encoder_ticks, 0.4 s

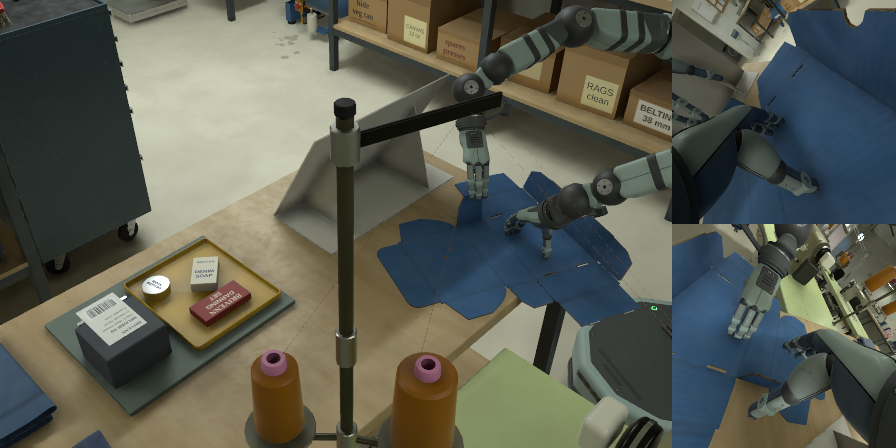R joints 105 15 44 46 17 -56 -88, 637 -109 923, -7 3 -100, 30 95 1, 81, tips 13 -10 103, 17 86 105, 3 89 106, -10 89 102. L joints 105 12 40 73 4 -28 -85, 566 16 833, 3 -1 -100, -19 98 -2, 81, tips 13 9 103, 18 -88 104, 4 -88 104, -10 -88 102. Torso joints 693. Base. Camera 1305 1029 1808, -23 -76 -61, -96 30 -1
3240,2214,2554,2571,2237,1407,1044,81,13,-10,103,17,86,105,3,89,106,-10,89,102,3237,2189,2499,2878,2096,1729,1081,81,13,9,103,18,-88,104,4,-88,104,-10,-88,102,693,0,0,2048

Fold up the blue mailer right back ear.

3224,2207,2552,2554,2230,1406,1043,76,13,-4,105,17,83,106,3,85,106,-10,82,102,3213,2182,2488,2864,2101,1725,1078,69,16,5,104,18,-88,104,4,-73,108,-10,-88,102,692,0,0,2048
